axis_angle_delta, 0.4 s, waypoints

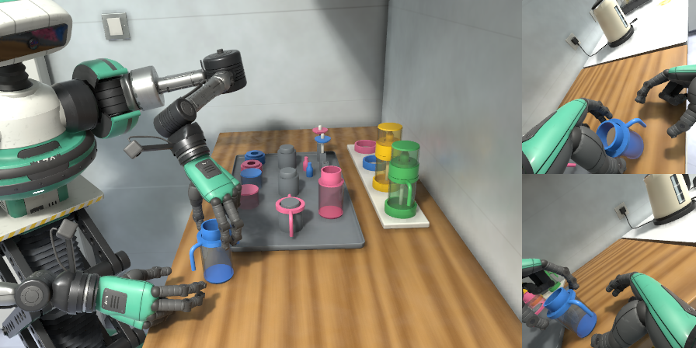R 549 23 47, -2 94 -34, 100 3 0, 74, tips 15 2 124, 24 91 125, 6 92 125, -10 40 66, -21 39 60. L 539 115 96, 0 0 -100, -100 6 0, 69, tips 15 -5 125, 24 -89 125, 6 -88 126, -10 -41 61, -22 -39 55. Base. Camera 1083 -321 516, -63 66 -41, 74 67 -5

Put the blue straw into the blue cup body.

right thumb: 0.0 0.0 0.0; index: 0.0 0.0 0.0; middle: 0.0 0.0 0.0; ring: 0.0 0.0 0.0; little: 0.0 0.0 0.0
left position: -0.7 2.8 4.0; rotation: 0.00 -0.05 -1.00 1.0; gripper: 5.2; thumb: 0.0 -0.9 0.0; index: 0.0 1.0 0.0; middle: 0.0 1.0 0.0; ring: 0.0 0.1 0.4; little: 0.1 0.0 0.4
base: 0.0 0.0 0.0
